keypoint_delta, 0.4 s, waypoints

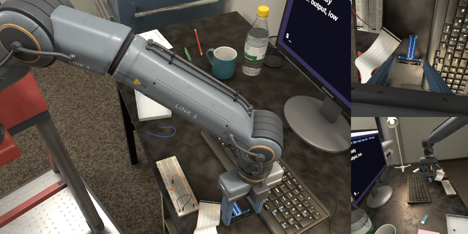R 154 718 358, 1 100 -3, 92 0 38, 73. Camera 750, 0 73 68, 100 1 0

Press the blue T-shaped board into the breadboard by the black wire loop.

R500508500504500502496500499
